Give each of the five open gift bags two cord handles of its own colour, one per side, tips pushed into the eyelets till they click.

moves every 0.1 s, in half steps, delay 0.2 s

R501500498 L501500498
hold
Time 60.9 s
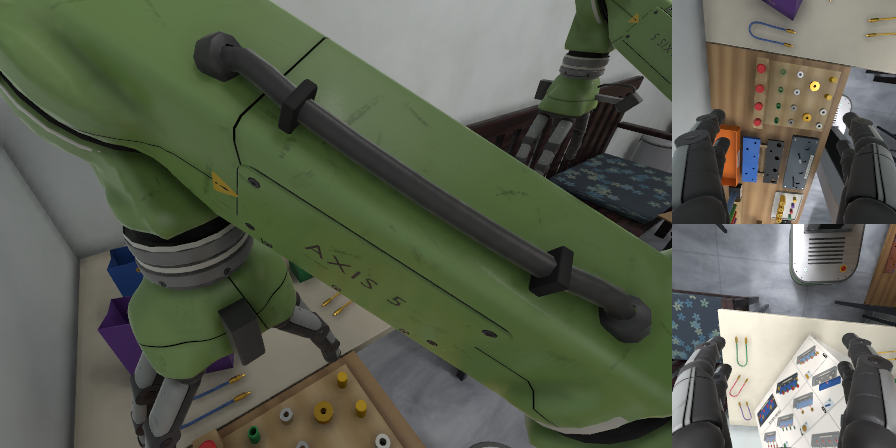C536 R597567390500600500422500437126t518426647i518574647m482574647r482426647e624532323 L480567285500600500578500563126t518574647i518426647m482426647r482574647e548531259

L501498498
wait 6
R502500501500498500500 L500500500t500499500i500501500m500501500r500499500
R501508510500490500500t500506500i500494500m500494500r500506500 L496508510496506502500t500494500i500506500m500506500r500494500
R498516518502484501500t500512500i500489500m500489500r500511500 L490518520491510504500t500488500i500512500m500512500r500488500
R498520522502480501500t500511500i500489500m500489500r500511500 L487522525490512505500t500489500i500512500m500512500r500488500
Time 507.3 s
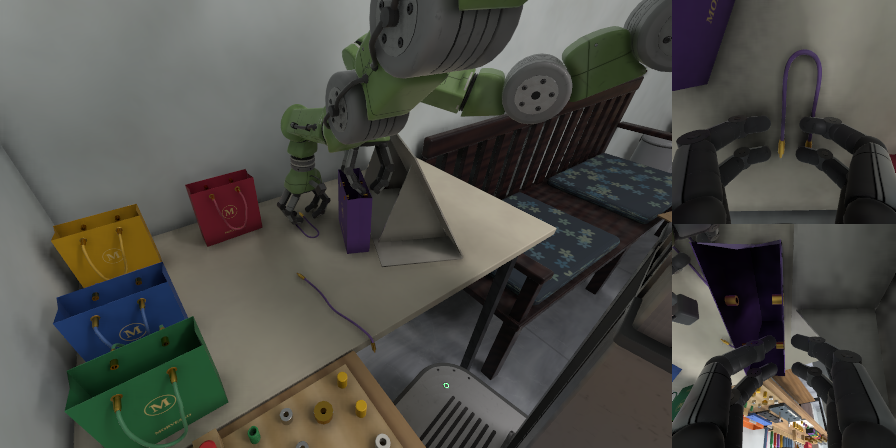C536 R516590406504595469599500513014t518485646i518515646m482516646r482484646e584536393 L476626430495600496419494442027t518522631i518480630m482479630r482520631e510534367

R501502498t500504500i500496500m500496500r500504500 L501506498t500496500i500505500m500505500r500495500
Rt500504500i500496500m500496500r500504500 L502506497t500496500i500505500m500505500r500495500
Rt500504500i500496500m500496500r500504500 Lt500496499i500505500m500505500r500496500
Rt500504500i500496500m500496500r500504500 Lt500496500i500504501m500505501r500496501
Rt500499500i500495500m500496500r500504500 Lt500496500i500504500m500505500r500496500
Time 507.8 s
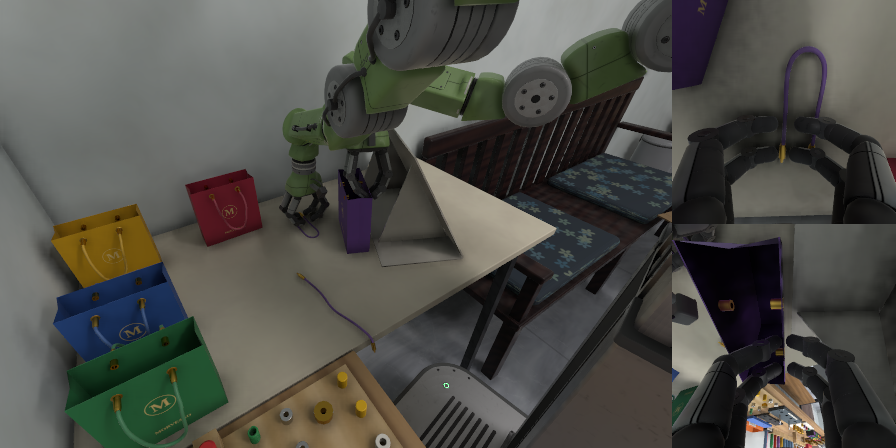C536 R516592406504595469599500513002t518491646i518510646m482510646r482490646e584537393 L476628430494600496419493442014t518517631i518487630m482487630r482513630e510532369

Rt500501500i500498500m500499500r500501500 Lt500496500i500505500m500505500r500495500
Rt500507497i500490495m500491496r500509496 Lt500495500i500505500m500500499r500499500
Rt500514494i500483491m500483491r500517491 Lt500495500m500499500
Rt500516492i500479488m500479488r500522488 Lt500496500i500505500
Lt500495500i500505500
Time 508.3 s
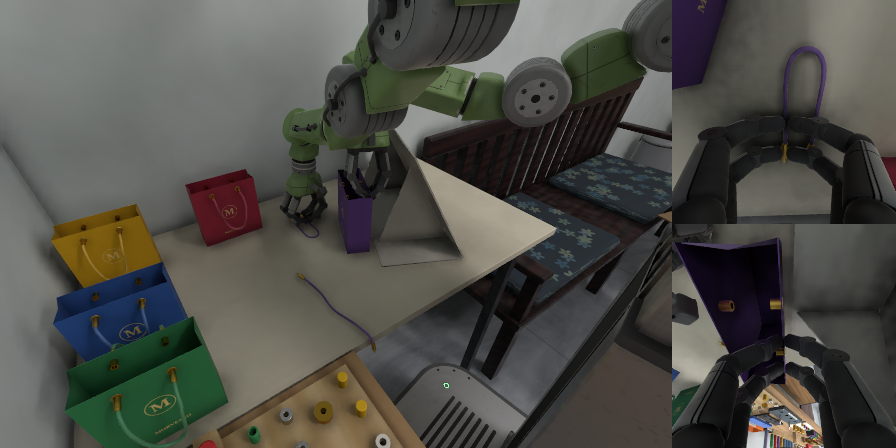C536 R516592406504595469599500513000t518492647i518507647m482508647r482493647e584537393 L476628430494600497419493442001t518510631i518494630m482491631r482511631e510533369

Ri500479488r500520489 Lt500499499i500501499m500501499r500499499
Lt500496497i500506496m500506497r500494497
hold
hold
L503502495t500495497i500507496m500506497r500493497
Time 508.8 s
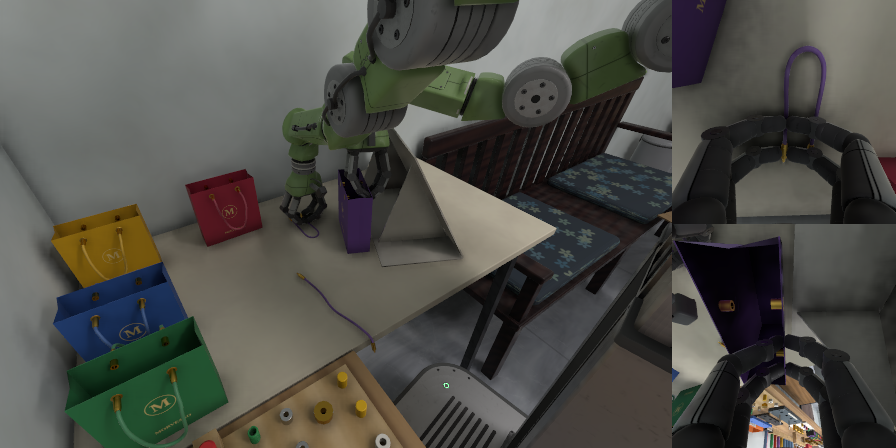C536 R516592406504595469599500513000t518494646i518506646m482507646r482494646e584537393 L476628430494600496419493442000t518509631i518494631m482491630r482510630e510532369

L503490495i500508496
R500498500 L503474492500504500500t500494496i500509495m500507496r500492496
R498494499 L497454486500522500500i500510494m500508496r500491496
R495490497 L496444473500542500500t500493495m500509495r500490495
R489492495 L493444462499562502500t500492495i500511493m500510494r500490494
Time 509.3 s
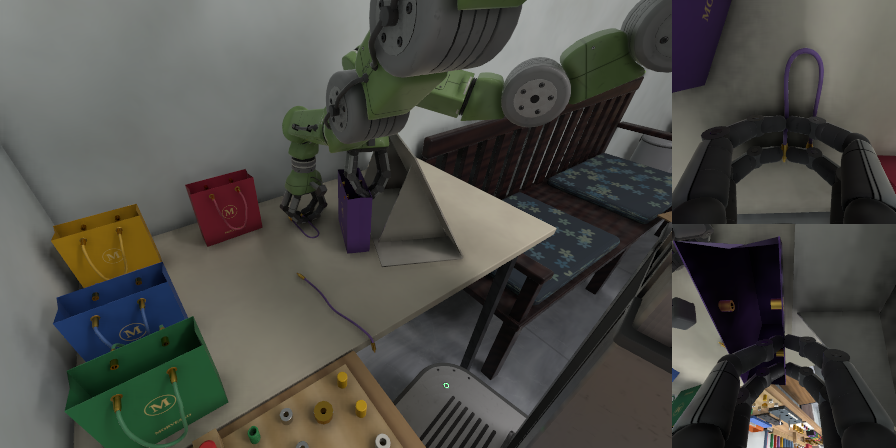C536 R516592407504595469599500513000t518494646i518506646m482507646r482494646e584537393 L476626430494600496418493443000t518509631i518495631m482492630r482510630e511535367

R484496495 L493450455498576503500i500512493m500511494r500489494
R488502497 L492452452498582503500t500491494i500513492m500512493r500488493
R491506499 L492454452499582502500i500514491
R498506499 L495456456499582502500t500490493i500514490m500513492r500486492
R501504498 L499460457500584504500i500515490m500514491r500486491
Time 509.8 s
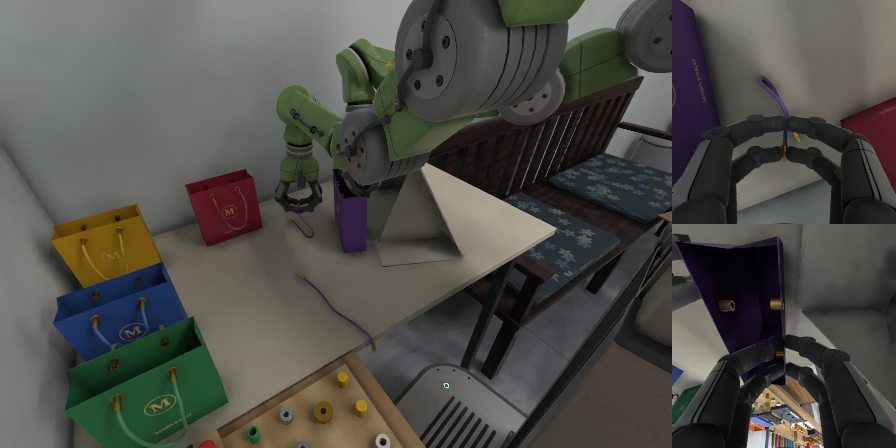C536 R513591406504595469599500513000t518494646i518506646m482506646r482494646e581536394 L474612420491600500400491496000t518508631i518495631m482492630r482510631e516543352

L505462458500584504500t500489493i500516489m500515491r500485491
L513466461501582503500t500489492i500517488m500516490r500484490
L516470463502582504500t500488492
L524476466504582505500t500487491i500518487m500517489r500483489
L535478468505582503500i500519486m500518488r500482488
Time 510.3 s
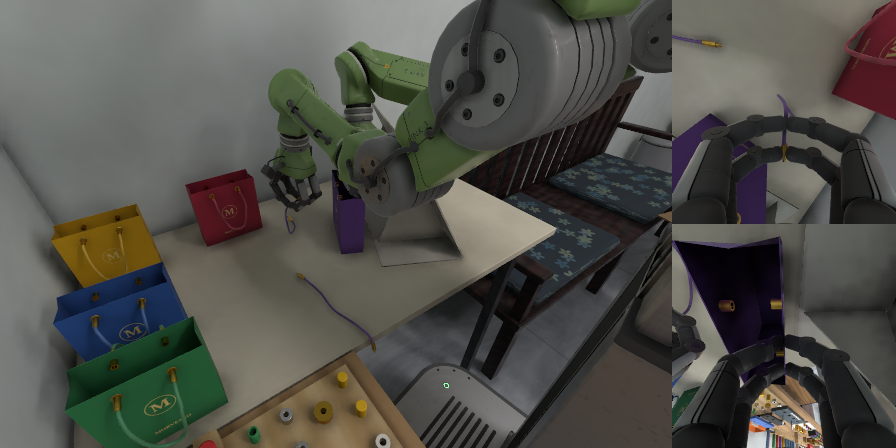C536 R512592406504595469599500513000t518494646i518506646m482506646r482494646e581537394 L474602410491599508426488566000t518508631i518495631m482492630r482510631e521546339

L543480470504576500500t500487490i500520485r500481487
L542488482502552501500t500486490m500519487r500480487
L535494494502526501500t500486489i500521484m500520486r500480486
L522498499t500485489i500522483r500479485
Lm500521485r500478485
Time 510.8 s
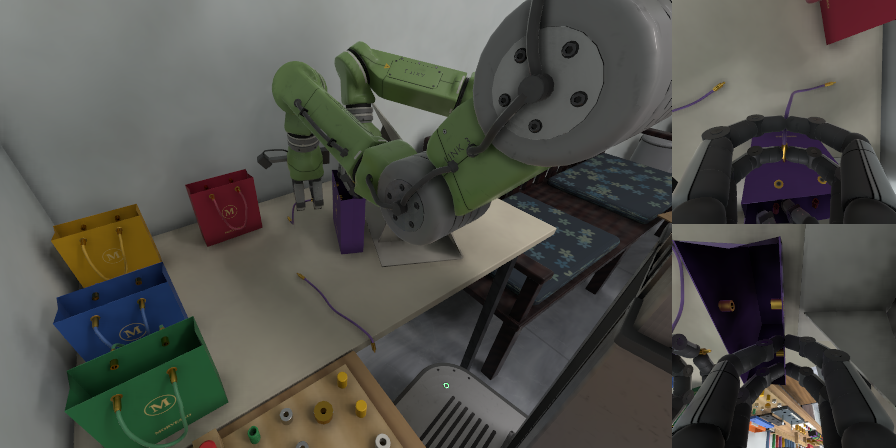C536 R512592406504595469599500513000t518494646i518506646m482506646r482494646e581537394 L483596402497599517483483597000t518508631i518495631m482492630r482510631e527547328

Lt500484488i500523482m500522484r500478484
Li500524481r500477483
Lt500483487m500523483
Li500525480m500524482r500476482
Lt500482486i500526479r500475481
Li500526478m500525481
Lt500481485i500527477m500526480r500474480
